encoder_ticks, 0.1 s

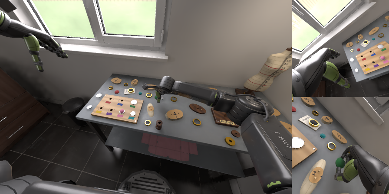R joints 81 19 -89 86 -132 69 -114, 577 -7 55, 0 1 -100, 99 15 0, 20, tips 17 22 107, 17 70 107, 6 45 63, -10 42 56, -22 42 51. L joints 114 77 -70 100 88 -98 22, 424 419 360, 0 0 -100, -100 0 0, 96, tips 15 12 123, 21 -106 124, 4 -106 125, -13 -107 122, -28 -104 102. Torso joints 318. Base. Head 7 45. Camera 103 13 530, 70 9 -70, 13 -99 0
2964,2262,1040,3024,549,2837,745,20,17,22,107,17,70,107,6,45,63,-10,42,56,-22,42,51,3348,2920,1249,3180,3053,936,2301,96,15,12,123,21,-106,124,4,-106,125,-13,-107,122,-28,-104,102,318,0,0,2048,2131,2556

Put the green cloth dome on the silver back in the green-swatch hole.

2968,2186,1033,2982,558,2822,719,5,17,26,105,18,66,107,6,45,63,-10,42,57,-21,42,51,3348,2920,1249,3180,3053,935,2302,96,15,12,123,21,-106,124,4,-106,125,-13,-107,122,-28,-104,102,318,0,0,2048,2131,2556
